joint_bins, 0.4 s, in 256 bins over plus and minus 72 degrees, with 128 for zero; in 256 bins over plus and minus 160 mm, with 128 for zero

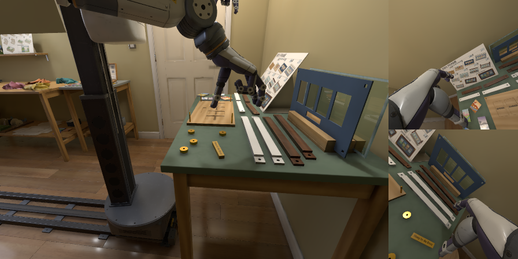R joints -34 72 16 115 54 -44 24, 436 -440 955, 1 0 -100, 100 5 1, 96, tips 15 -12 123, 24 105 124, 6 106 125, -10 40 66, -21 39 60. L joints 99 41 -72 115 71 -98 70, 519 125 1266, 0 0 -100, -100 0 0, 96, tips 15 12 123, 24 -105 124, 6 -106 125, -10 -40 67, -22 -39 60. Torso joints 809. Base. Camera 299 -889 1078, 5 92 -40, 100 -6 -3

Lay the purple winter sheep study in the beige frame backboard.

124 112 124 129 116 131 122 255 128 128 128 128 128 128 128 128 128 128 128 128 128 128 128 128 128 128 128 128 128 128 255 128 128 128 128 128 128 128 128 128 128 128 128 128 128 128 128 128 128 128
